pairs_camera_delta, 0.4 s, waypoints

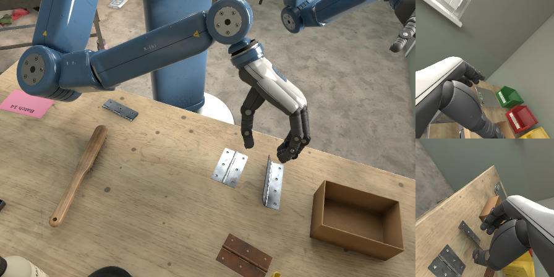R 132 13 676, -15 88 45, 97 21 -10, 52, tips 21 29 176, 30 103 178, 6 102 178, -18 104 173, -39 106 155. L 496 -179 656, -39 84 -38, -92 -34 19, 136, tips 21 15 175, 30 -148 177, 6 -149 178, -18 -150 173, -40 -147 146. Camera 631, 7 -61 -79

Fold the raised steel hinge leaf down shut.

R: position x=+10 y=+27 z=+34 rotation rx=+1.4 ry=+4.1 rz=-3.6 grip=-30 thumb thumb_x=+0 thumb_y=+15 thumb_z=+1 index index_x=+0 index_y=-17 index_z=+0 middle middle_x=+0 middle_y=-17 middle_z=+0 ring ring_x=+0 ring_y=-17 ring_z=+0 little little_x=+0 little_y=-17 little_z=+0 | L: position x=+0 y=+0 z=+0 rotation rx=+0.0 ry=+0.0 rz=+0.0
